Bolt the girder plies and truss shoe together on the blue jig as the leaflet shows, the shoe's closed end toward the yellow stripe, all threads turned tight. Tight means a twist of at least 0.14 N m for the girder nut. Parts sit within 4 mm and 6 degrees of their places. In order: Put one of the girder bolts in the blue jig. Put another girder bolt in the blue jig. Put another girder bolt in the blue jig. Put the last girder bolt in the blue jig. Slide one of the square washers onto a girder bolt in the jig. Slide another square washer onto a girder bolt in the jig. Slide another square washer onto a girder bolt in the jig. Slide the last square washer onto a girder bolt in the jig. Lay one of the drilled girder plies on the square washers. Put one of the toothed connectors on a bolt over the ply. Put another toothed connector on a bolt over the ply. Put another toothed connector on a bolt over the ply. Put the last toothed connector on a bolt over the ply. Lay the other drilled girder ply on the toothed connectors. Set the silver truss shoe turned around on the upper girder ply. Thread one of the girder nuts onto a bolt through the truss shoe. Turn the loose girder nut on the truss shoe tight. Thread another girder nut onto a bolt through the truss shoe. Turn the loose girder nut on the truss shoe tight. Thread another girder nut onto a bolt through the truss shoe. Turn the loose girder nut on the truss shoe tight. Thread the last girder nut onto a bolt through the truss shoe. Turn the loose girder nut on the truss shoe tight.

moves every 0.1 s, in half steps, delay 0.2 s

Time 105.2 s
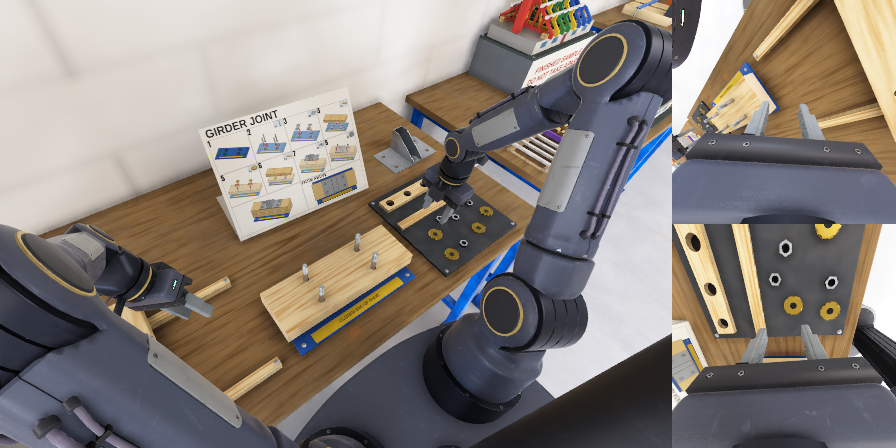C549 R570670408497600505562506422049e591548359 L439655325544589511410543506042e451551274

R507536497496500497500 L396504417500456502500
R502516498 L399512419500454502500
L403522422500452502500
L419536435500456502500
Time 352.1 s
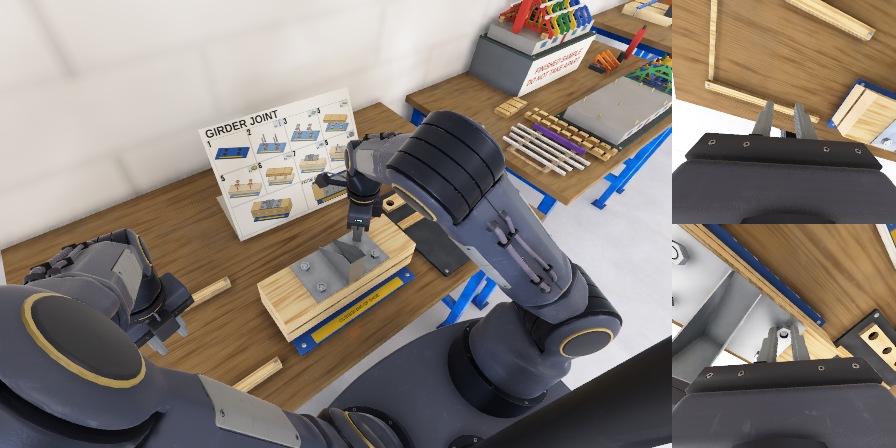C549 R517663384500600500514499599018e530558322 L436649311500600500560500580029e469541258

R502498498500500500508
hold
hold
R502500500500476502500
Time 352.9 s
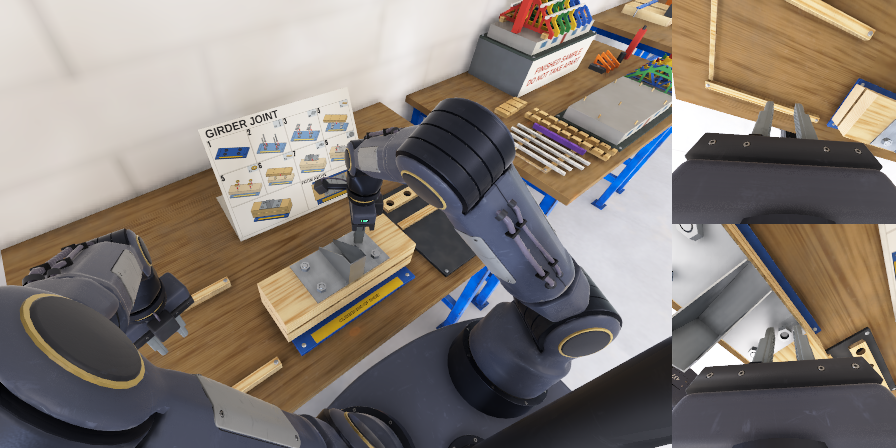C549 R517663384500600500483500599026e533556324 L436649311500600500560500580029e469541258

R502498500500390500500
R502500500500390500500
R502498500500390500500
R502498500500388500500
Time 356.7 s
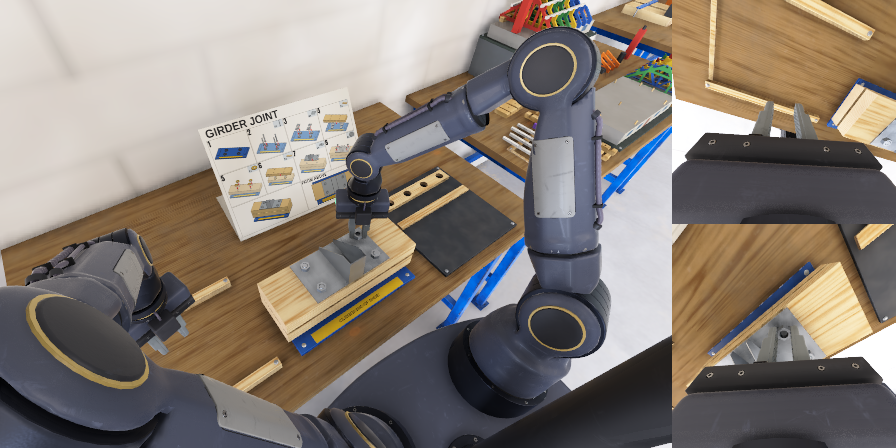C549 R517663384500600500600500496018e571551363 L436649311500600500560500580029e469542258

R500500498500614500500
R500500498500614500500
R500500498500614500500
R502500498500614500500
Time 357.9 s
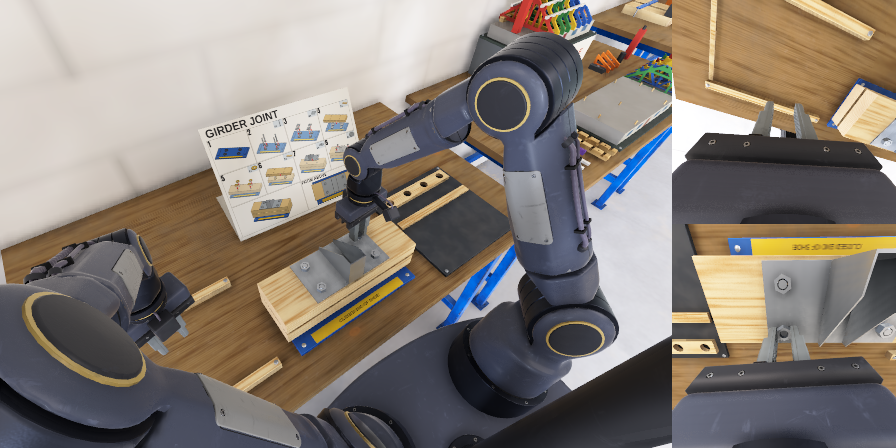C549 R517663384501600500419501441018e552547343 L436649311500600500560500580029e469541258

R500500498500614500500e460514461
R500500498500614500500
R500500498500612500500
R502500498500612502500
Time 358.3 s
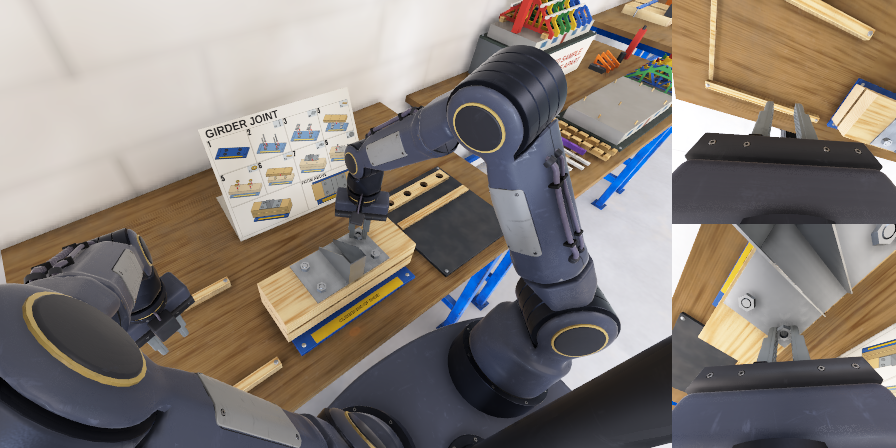C549 R517663384500600500402500519018e545549336 L436649311500600500560500580029e469541258

R502500498500612502500e459524463
R502500498500612500500
R500500498500612500500
R500500498500612500500
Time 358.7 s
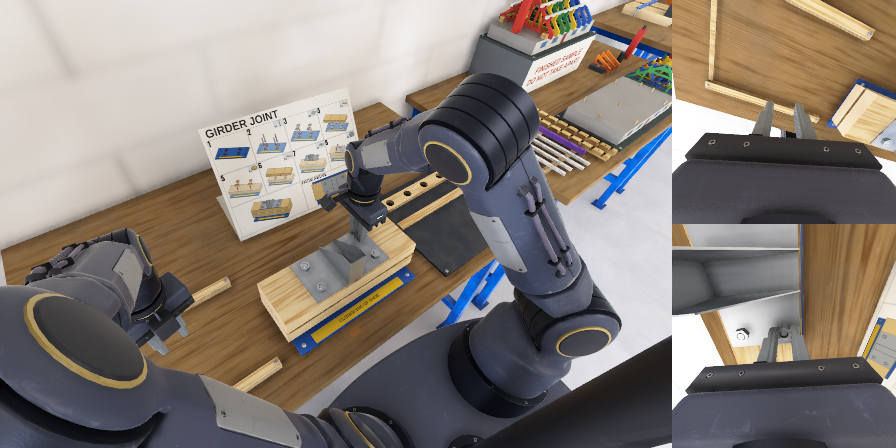C549 R517663384500600500447500585018e537553328 L436649311500600500560500580029e469542258

R502500498500586500500
R502500498500544500500
hold
hold
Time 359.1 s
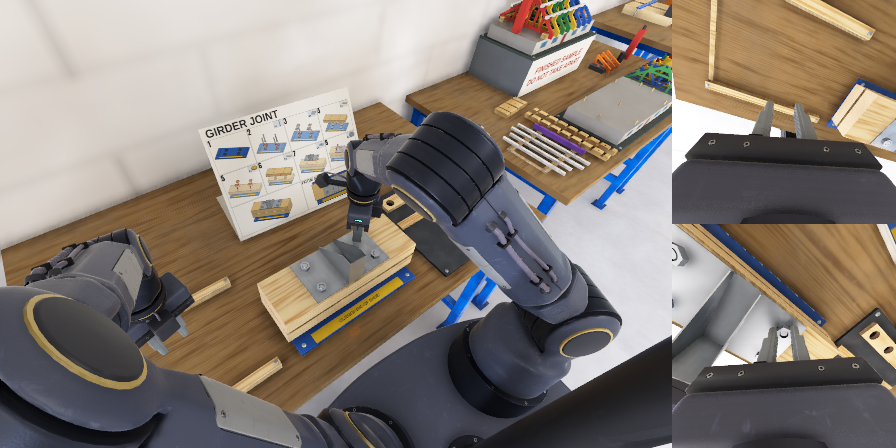C549 R517663384500600500520500598018e530559321 L436649311500600500560500580029e469542258

R502500498500500502510
R502500498500500502508
hold
hold
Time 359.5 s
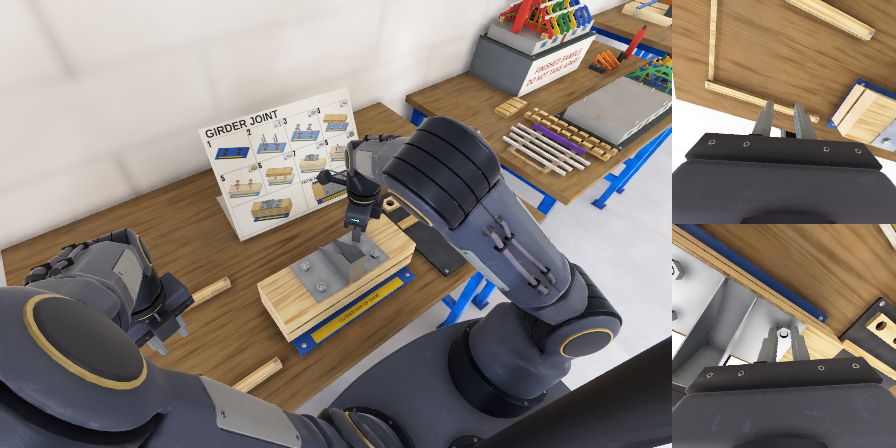C549 R517663384500600500526500597018e530559321 L436649311500600500560500580029e469542258

R502498500500492500500
R504498501500454500500
R504498501500414500500
R504500501500392500500
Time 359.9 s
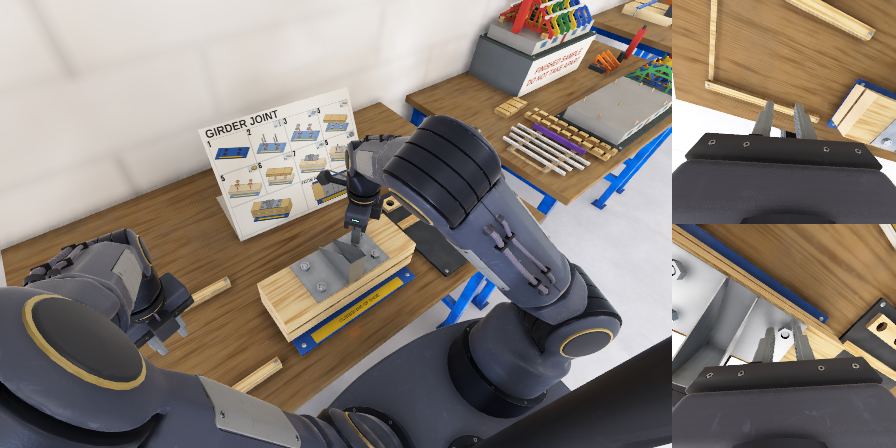C549 R517663384500600500524500597026e530559321 L436649311500600500560500580029e469542258

R502500498500390500500e532478531
R502498498500390500500
R502498498500388500500
R502498500500388500500
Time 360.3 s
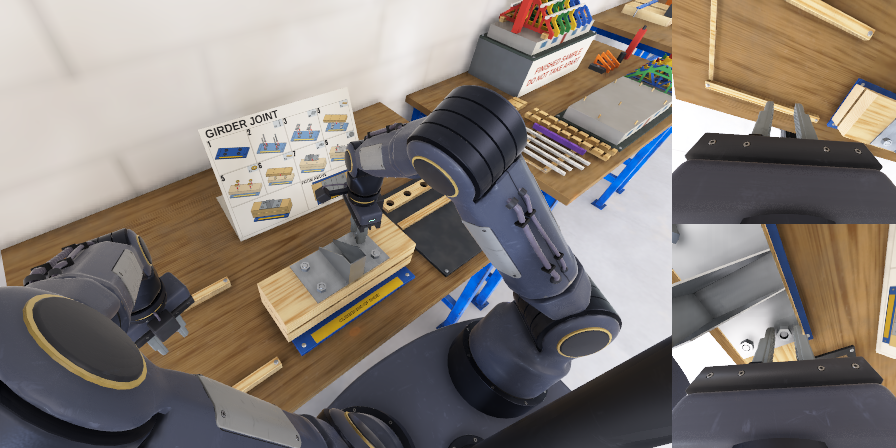C549 R517664384500600500457500590026e536554327 L436649311500600500560500580029e469542258

R502498500500388500500
R502498500500390500500
R502498498500390500500
R502500498500390500500
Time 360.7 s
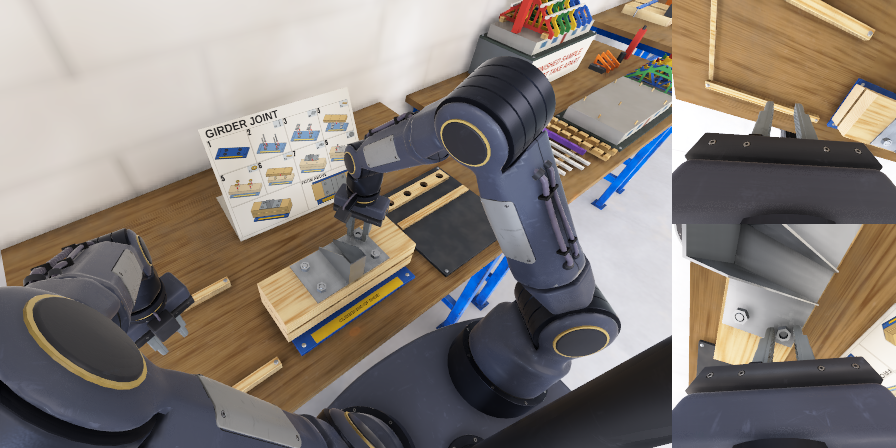C549 R517663384500600500405500531026e544549335 L436649311500600500560500580029e469542258

R504500499500388500500e529494533
R504498501500388500500
R502498498500390500500
R502500498500392500500
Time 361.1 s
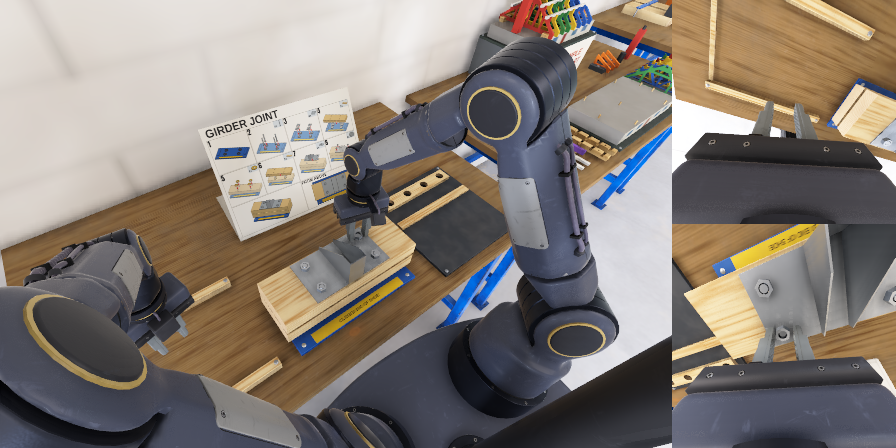C549 R517664384500600500412500452026e552547342 L436649311500600500560500580029e469542258

R502498498500390500500
R502498500500390500500
R502498500500390500500
R502500498500392500500e522506526
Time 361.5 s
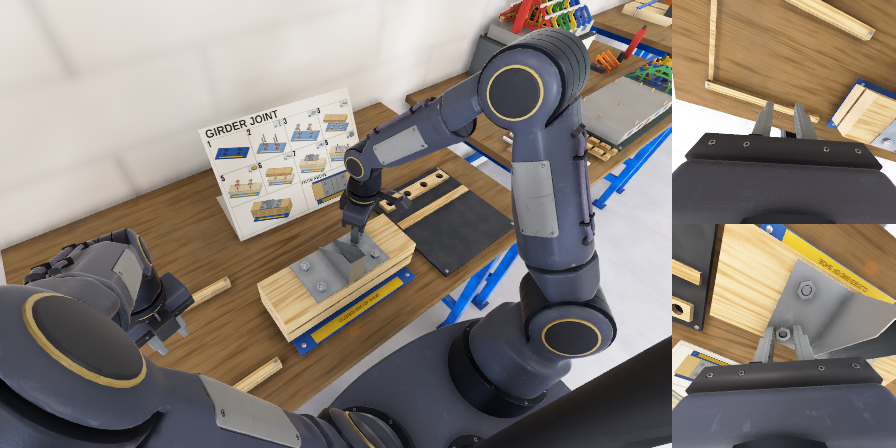C549 R517663384500600500474500403026e558547350 L436649311500600500560500580029e469541258

R502500498500392500500
R502498498500390500500
R502498500500388500500
R502500500500388500500
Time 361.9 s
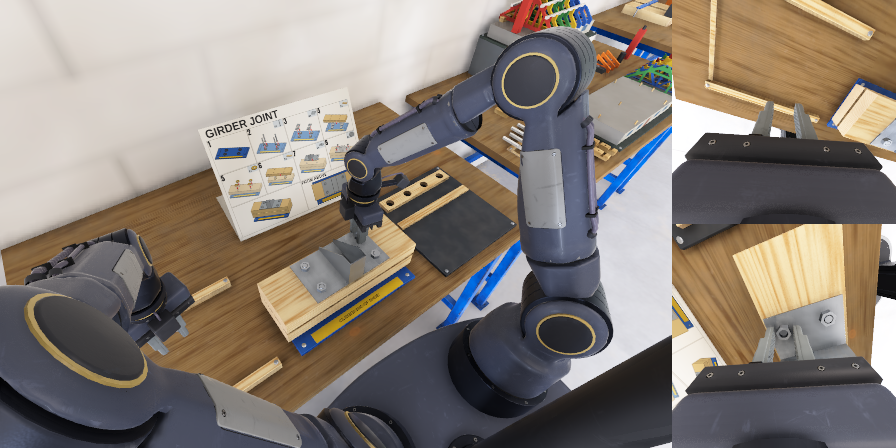C549 R517664384500600500550500414026e564548355 L436649311500600500560500580029e469542258

R502500498500390500500
R502498498500388500500
R502498498500398500500e517510521
R502498498500436500500
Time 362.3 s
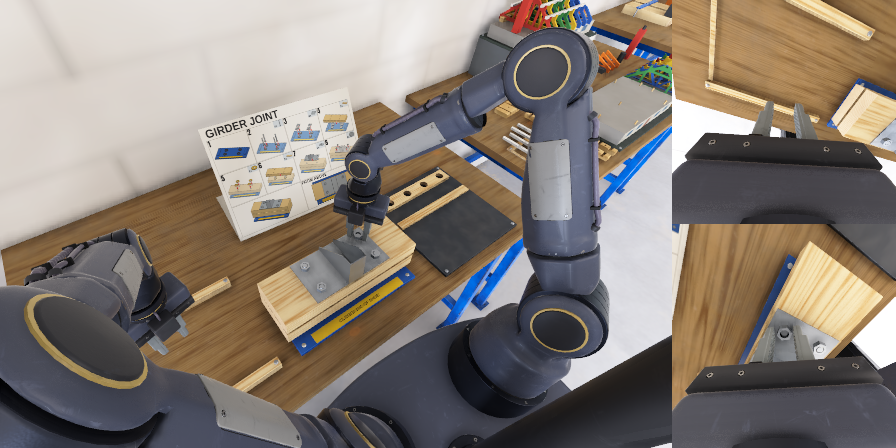C549 R517664384500600500598500478026e569550362 L436649311500600500560500580029e469542258

R500500498500474502500
hold
R502500498500500500500
R502498498500500500474
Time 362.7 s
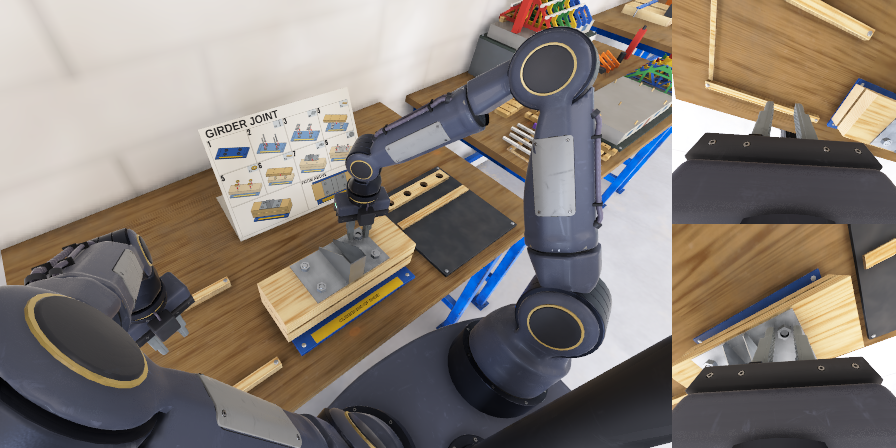C549 R517663384500600500596500527026e572552365 L436649311500600500560500580029e469542258

hold
hold
hold
hold
hold
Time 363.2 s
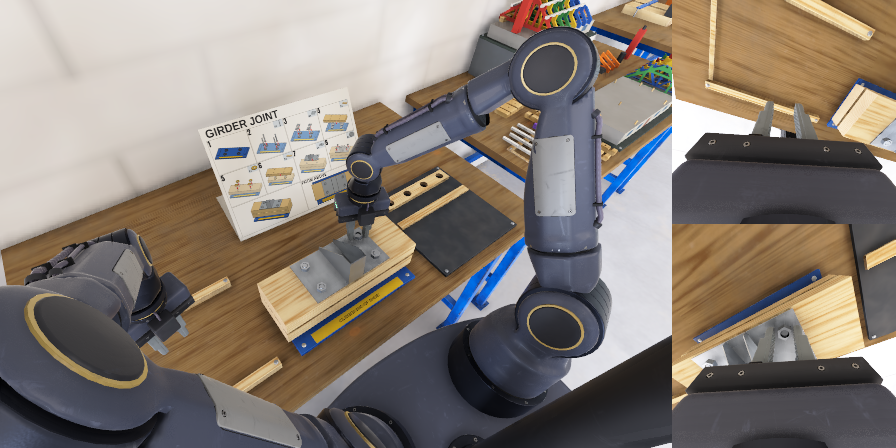C549 R517663384500600500596500527022e572552365 L436649311500600500560500580029e469542258

R502500500500508500500
R502500498500546500500
R502500498500588500500
R502500498500608498500
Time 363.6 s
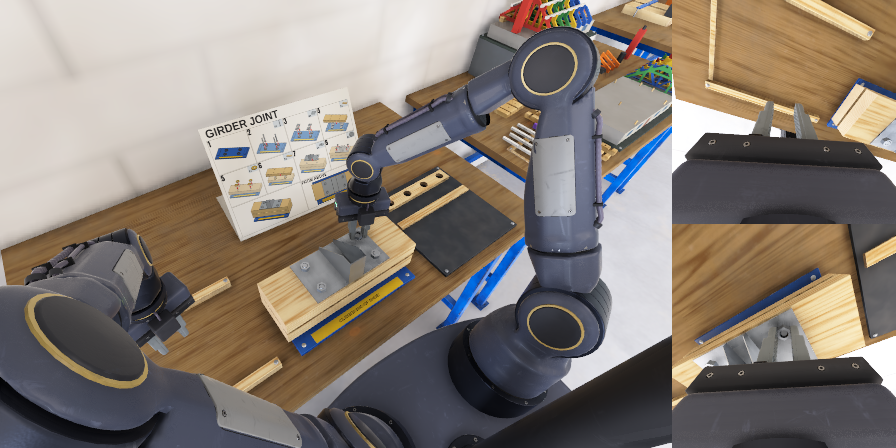C549 R517663384500600500598500521018e572552365 L436649311500600500560500580029e469542258

R502500498500612498500
R502500498500614500500
R502500498500614500500e468492469
R502500498498614500500
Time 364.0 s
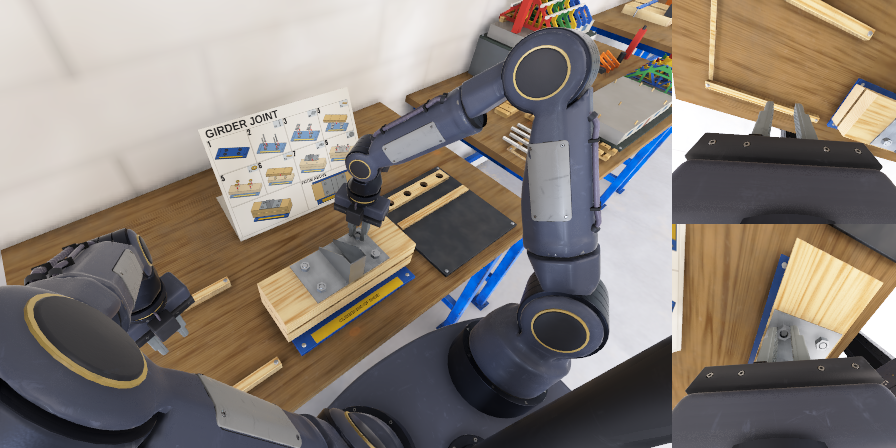C549 R517663384500600500585500447018e568550360 L436649311500600500560500580029e469542258

R502500498498616500500
R502500498500612500500
R502500498500614500500
R502500498498612500500
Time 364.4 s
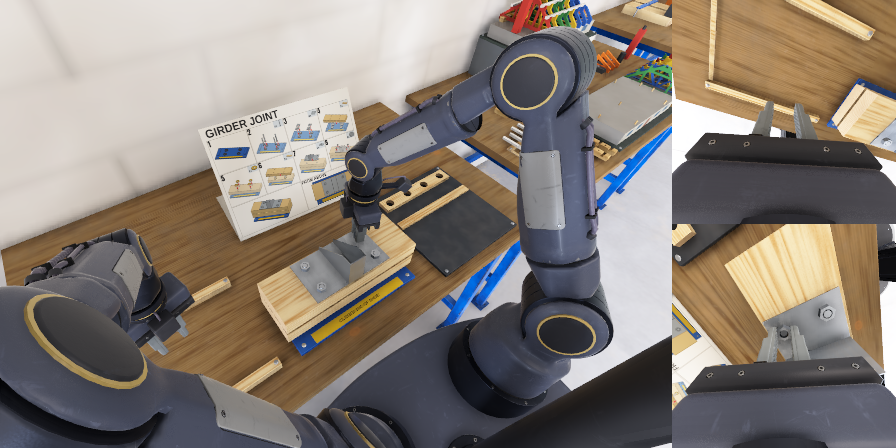C549 R517664384500600500518500402018e563548354 L436649311500600500560500580029e469542258

R502500498498614500500e463500466
R502500498498614500500
R501500496500614500500
R501500496500614500500
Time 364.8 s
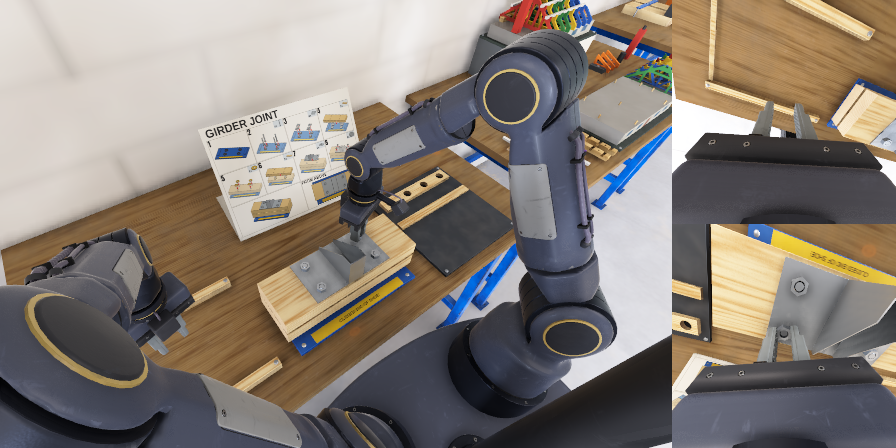C549 R517664384500600500440500420018e556547347 L436649311500600500560500580029e469542258

R500500498500614500500
R502500498498612502500
R502500498500614502500
R500500498500614500500e460516461
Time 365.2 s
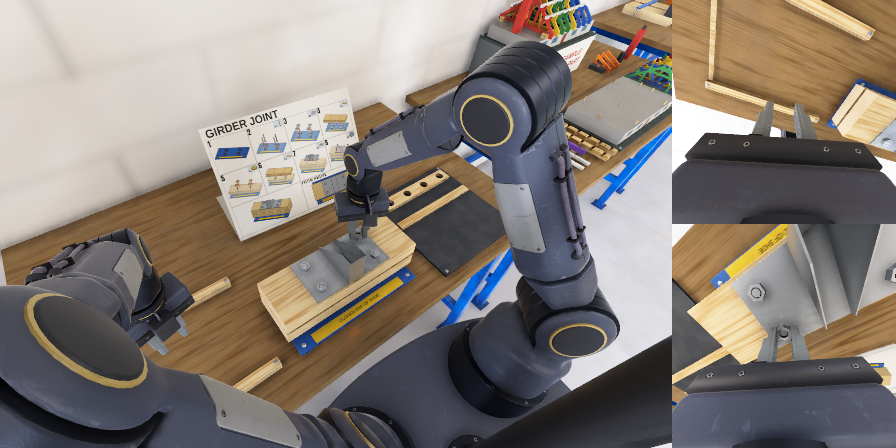C549 R517664384501600500401501489018e549548340 L436649311500600500560500580029e469542258

R500500498500612500500
R500500498500614502500
R502500498500616502500
R500500498500612500500e457526463
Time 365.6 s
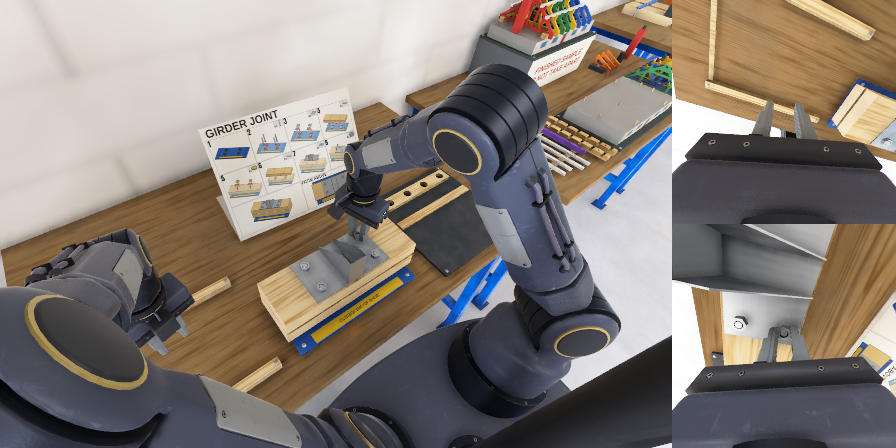C549 R517664384500600500425500566018e541551332 L436649311500600500560500580029e469542258

R500500498500612500500
R500500498500614500500
R502500498500606502500
R502500498500568502500
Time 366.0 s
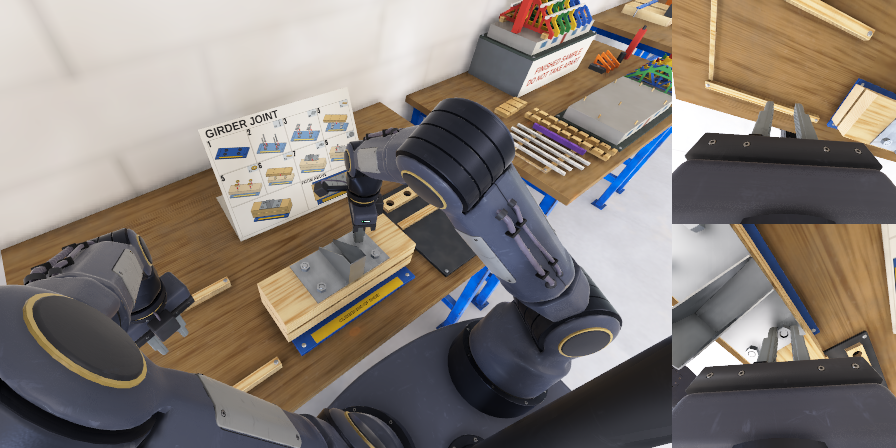C549 R517664384501600500497500600018e533556324 L436649311500600500560500580029e469541258

hold
hold
hold
R500498498500498500510
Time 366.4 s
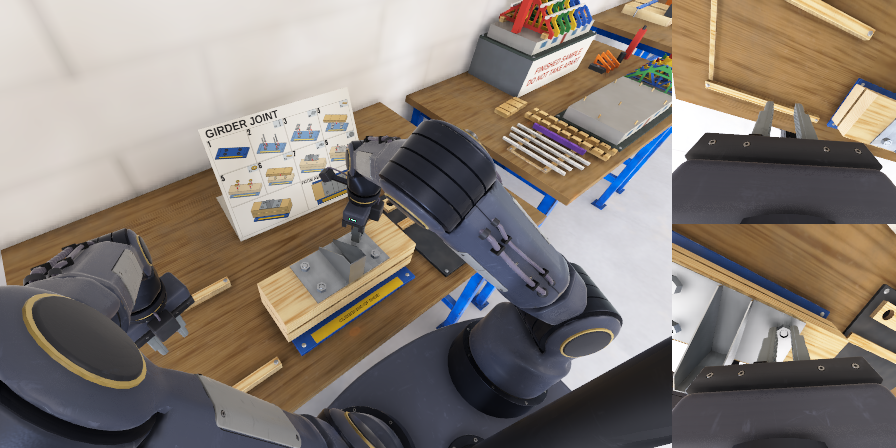C549 R517664384500600500537500593018e529560321 L436649311500600500560500580029e469542258

R500498498500498500508
hold
hold
hold
R504500501
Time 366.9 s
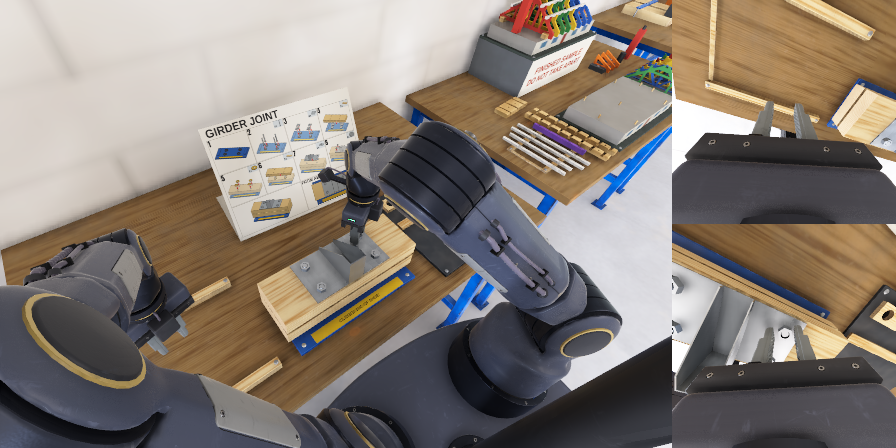C549 R517664384500600501537499593028e529560320 L436649311500600500560500580029e469542258

R504500501500476500500
R504500501500430500500e517484519
R504500499500396500500
R504498499500388500500
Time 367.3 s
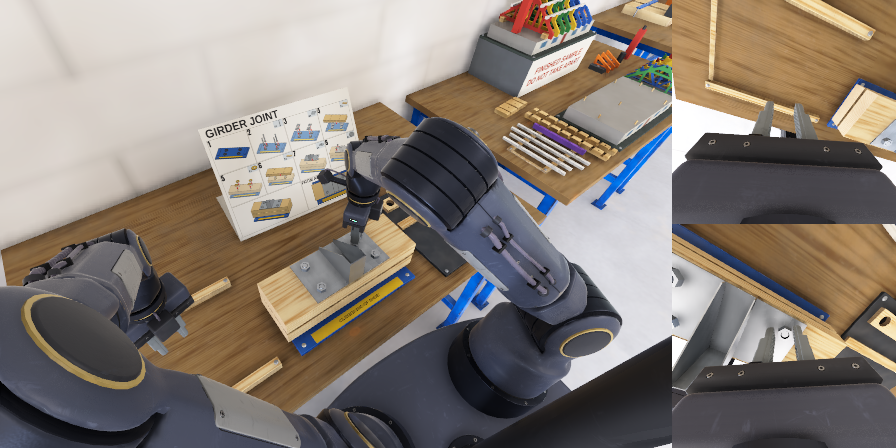C549 R517664384500600500524500597026e529559321 L436649311500600500560500580029e469542258

R502498498500386500500
R502498500498382500500
R502500500498384500500
R502498500500388500500e535484534
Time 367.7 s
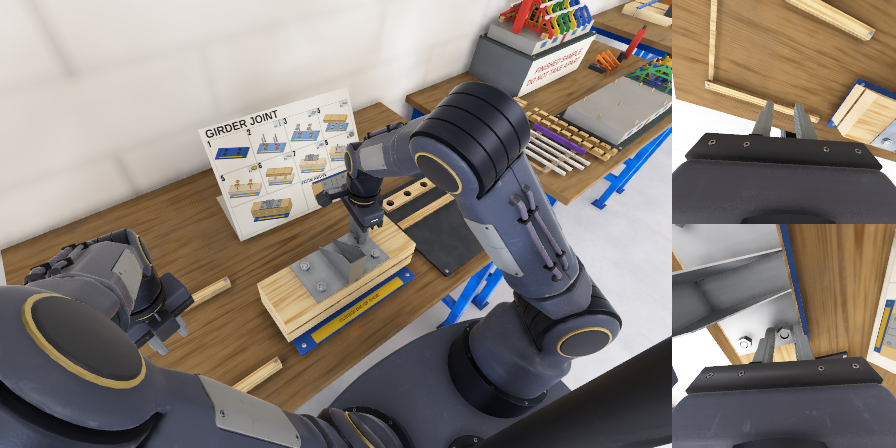C549 R517664384500600500445500583026e536553328 L436649311500600500560500580029e469541258

R502498498500386500500
R502498498500384500500
R502498500500386502500
R502498500500384502500
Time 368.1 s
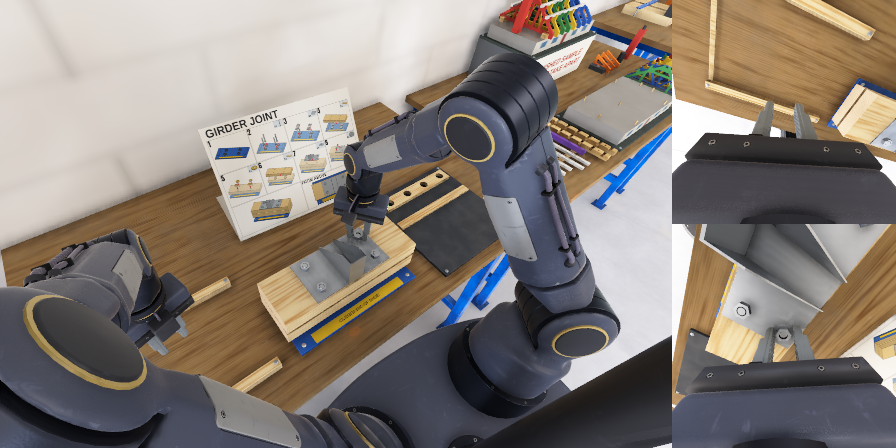C549 R517664384500600500401500516026e544550335 L436649311500600500560500580029e469542258

R502500498500384500500e531494533
R502500498500384500500
R502498498500384500500
R504498501500386500500
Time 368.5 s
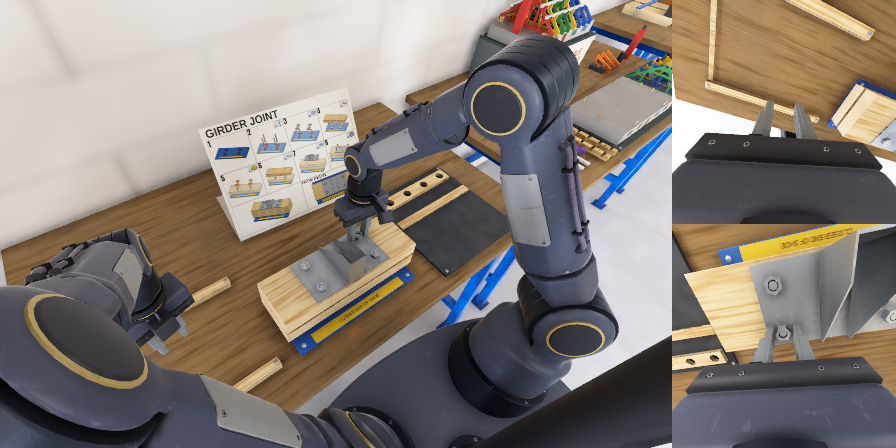C549 R517664384500600500422500437026e552548343 L436649311500600500560500580029e469542258

R502498498500386500500
R502500498500386500500
R502498498500382500500e526504528
R502500498500382500500
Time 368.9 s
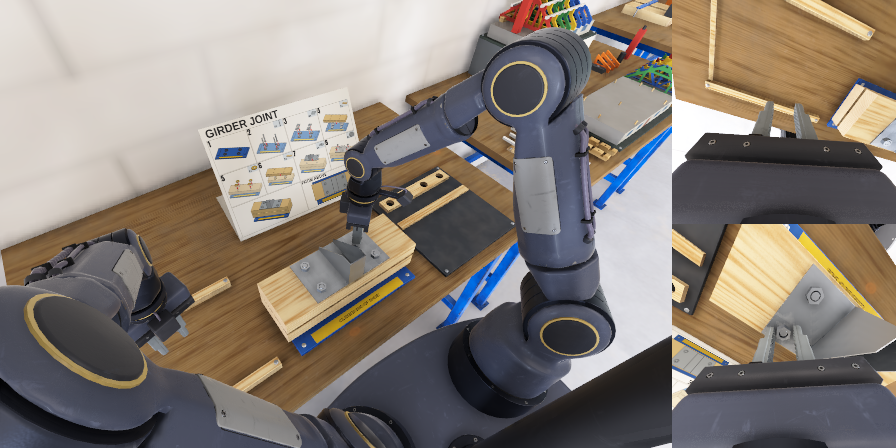C549 R517664384500600500494500400026e559547351 L436649311500600500560500580029e469542258

R502498498500384500500
R502498500500386500500
R502498500500384500500
R502500498500386500500
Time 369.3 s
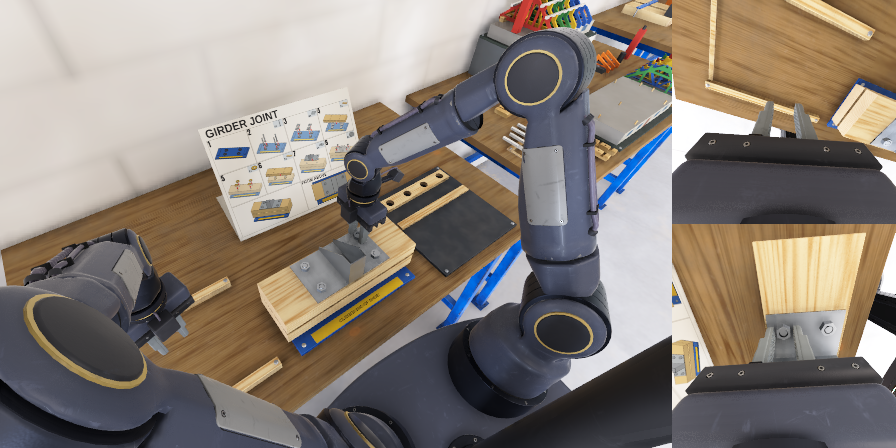C549 R517664384500600500571500430026e565549357 L436649311500600500560500580029e469542258

R502500498500384502500
R502500498500386502500e521512523
R502498498500386500500
R500498498500386500500
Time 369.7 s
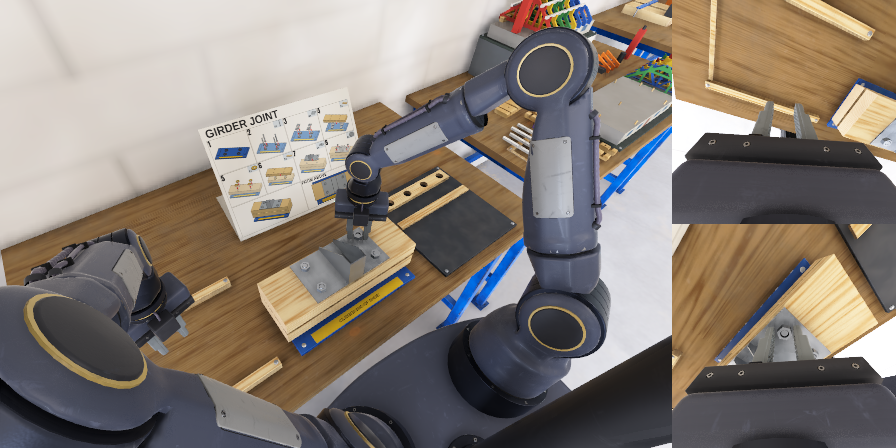C549 R517664384500600500600500506026e570551363 L436649311500600500560500580029e469542258

R502500500500386500500
R502500498500384500500
R502500498500408500500
R502498498500454500500
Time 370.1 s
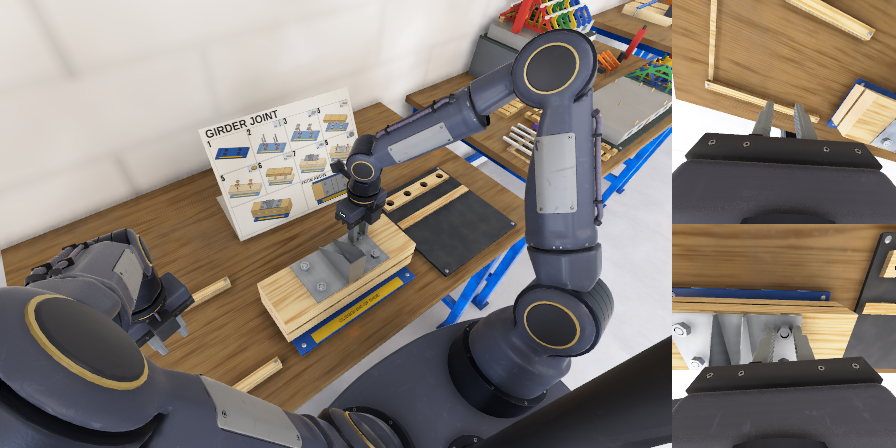C549 R517664384500600500563500577026e575554368 L436649311500600500560500580029e469542258

hold
hold
hold
R502500500500500502474
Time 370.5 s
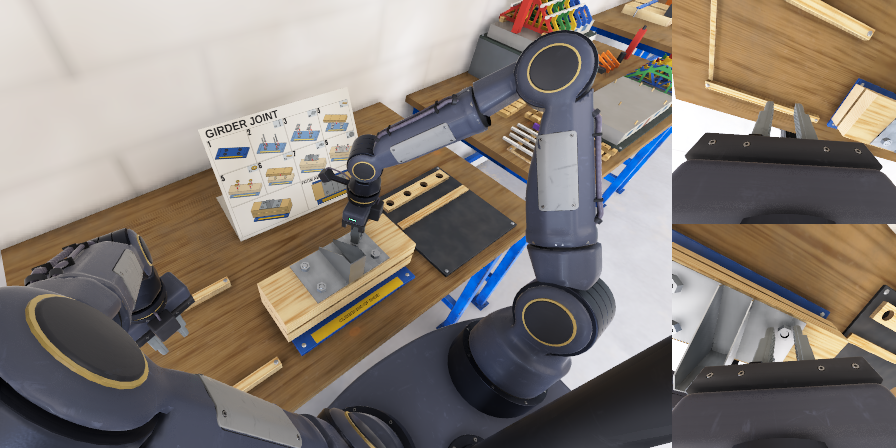C549 R517664384500600500536500593026e577556371 L436649311500600500560500580029e469542258

hold
R502498498500500500500
hold
hold
hold
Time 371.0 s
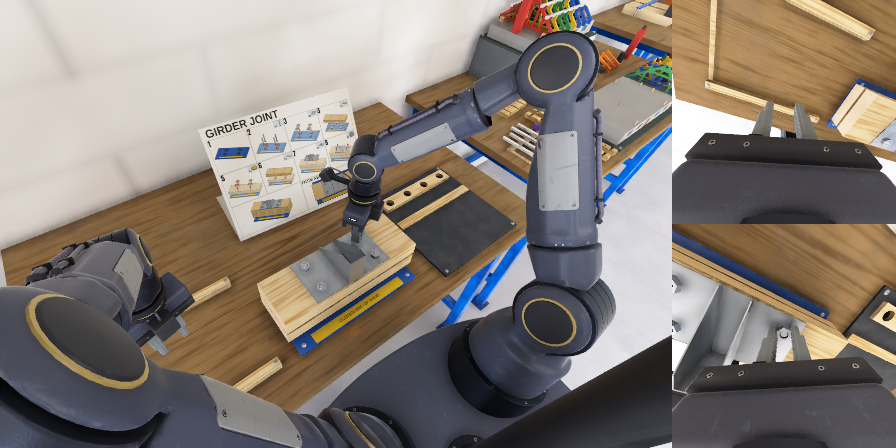C549 R517664384500600500536500593019e577556371 L436649311500600500560500580029e469542258

R500498498500524500500
R500498498500568500500
R502498498500602500500
R502498498500614500500
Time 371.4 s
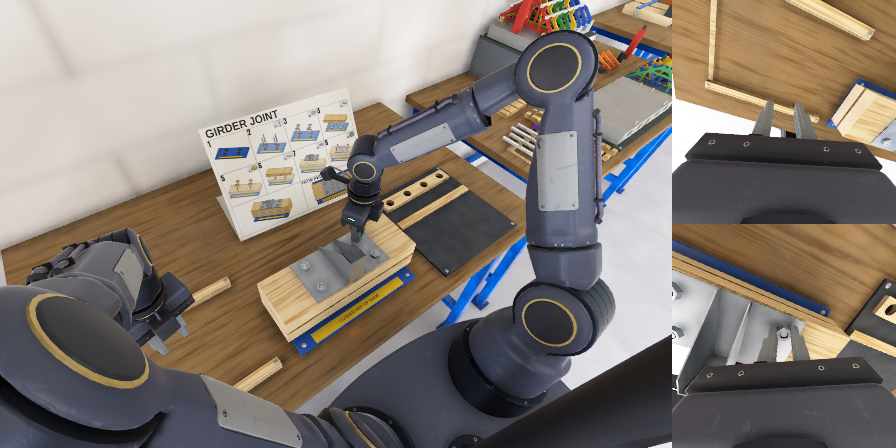C549 R517664384500600500547500588018e577555371 L436649311500600500560500580029e469542258

R500498498500614500500
R500498498500616500500
R500498498500614500500
R500498498500616500500
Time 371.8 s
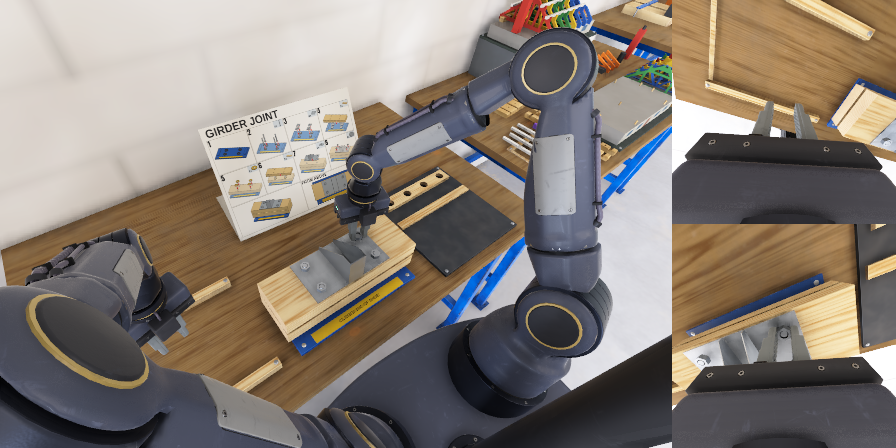C549 R517664384500600500596500527018e573553366 L436649311500600500560500580029e469542258

R500498498500614500500
R500498498500612502500
R500498498500612502500
R500498498500612500500
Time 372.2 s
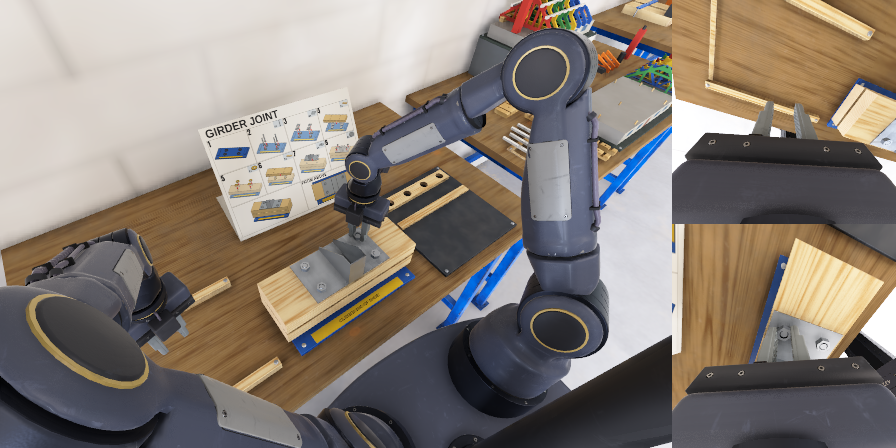C549 R517664384500600501584500446018e568550361 L436649311500600500560500580029e469542258

R500498498500612500500e470492469
R500498498500614502500
R500498498500616502500
R500498498500614502500
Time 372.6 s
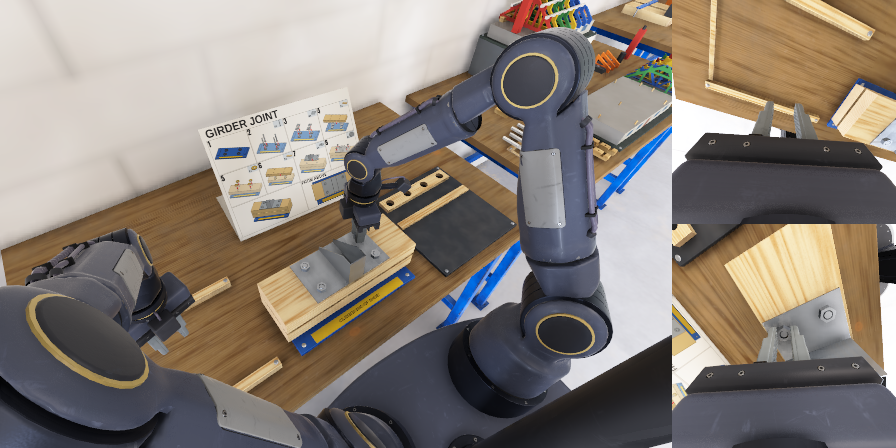C549 R517664384500600500519500402018e563548355 L436649311500600500560500580029e469542258

R500498498500614500500
R500498498500612500500e465500466
R500498498500614502500
R500498498500612502500
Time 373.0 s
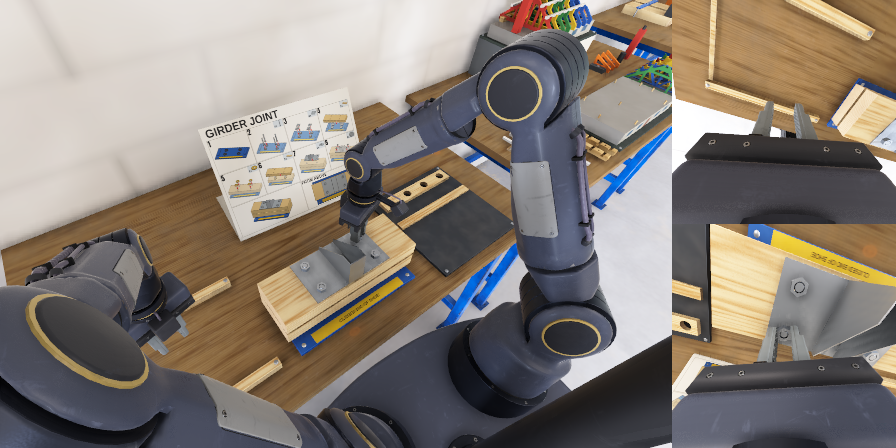C549 R517664384500600500440501420018e557547349 L436649311500600500560500580029e469542258

R500498498500616502500
R500498498500614500500
R500498498500612500500e459512463
R502498498500614502500
